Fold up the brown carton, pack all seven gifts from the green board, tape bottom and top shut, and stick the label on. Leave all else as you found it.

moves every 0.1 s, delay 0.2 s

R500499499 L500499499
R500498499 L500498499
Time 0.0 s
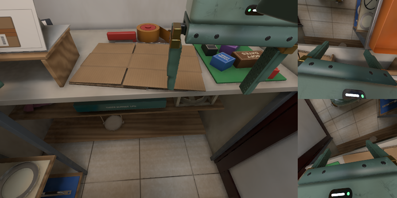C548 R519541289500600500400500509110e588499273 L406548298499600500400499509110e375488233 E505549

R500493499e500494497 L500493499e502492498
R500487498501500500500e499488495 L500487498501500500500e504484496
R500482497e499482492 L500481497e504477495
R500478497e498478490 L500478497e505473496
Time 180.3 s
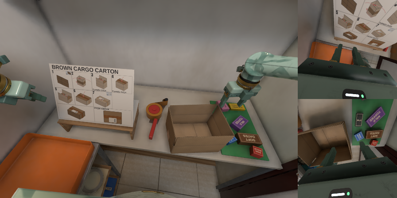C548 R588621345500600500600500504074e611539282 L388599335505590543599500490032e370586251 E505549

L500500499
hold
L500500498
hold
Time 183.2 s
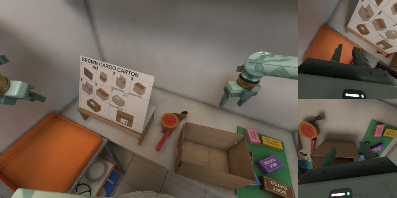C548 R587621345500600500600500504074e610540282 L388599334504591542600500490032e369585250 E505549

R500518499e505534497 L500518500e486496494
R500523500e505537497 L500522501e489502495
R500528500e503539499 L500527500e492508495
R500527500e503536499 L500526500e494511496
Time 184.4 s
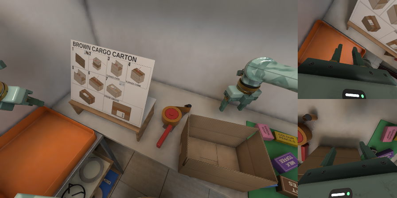C548 R587623340500600500600500504074e615554275 L388601330504591542600500490032e361571241 E505549

R500522499e503528501 L500522499e500520500
R500521499e503527501 L500521499e500520500
R500520500e503528501 L500521499e500520500
R500520500e503528501 L500520500e500520501
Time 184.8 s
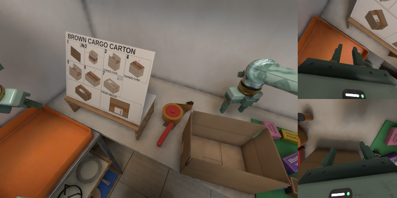C548 R587623337500600500600500504074e616556272 L387601327504591542600500490032e360571238 E505549

R500517500e503527500 L500517500e500519501
R500512500e504523500 L500512499e499516501
R500505499e502515500 L500505499
Re501507499
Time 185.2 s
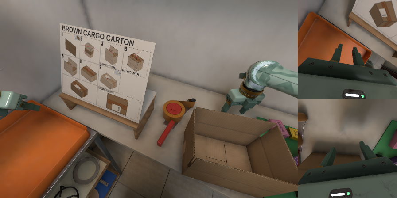C548 R586622334500600500600500504074e617558269 L387600324504591542600500490032e360569235 E505549

hold
hold
hold
R503501500500502500500
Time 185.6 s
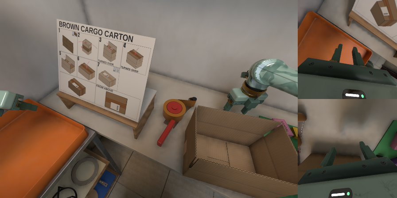C548 R586620333500600500600500504074e617558269 L387598323504591542600500490032e360568235 E505549

R517500496500514500500
R534500491500527500500
R543500489501533500500
R544501488501534500500
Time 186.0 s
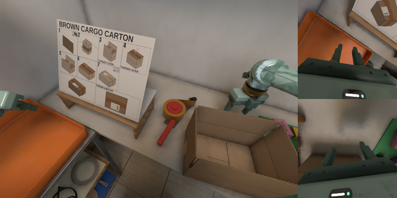C548 R591620332500600500600500490074e620557265 L387598323504591542600500490032e360568235 E505549

R543500489500534500500
R543500489500534499500
R544500489500534499500
R545501488500534499500
